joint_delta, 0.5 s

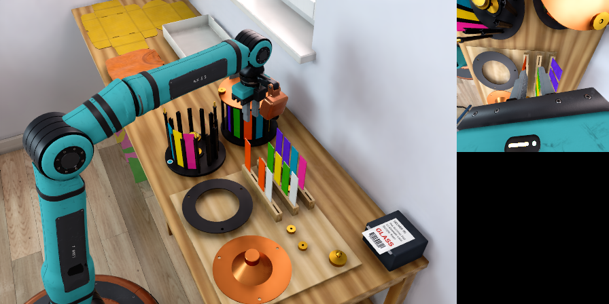R joints -5 6 86 0 88 87, 718 59 226, 0 1 -100, 99 13 0, 24. Camera 84 -806 1072, 39 62 -68, 83 -56 -3

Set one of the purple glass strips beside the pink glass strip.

R541571479497449625500
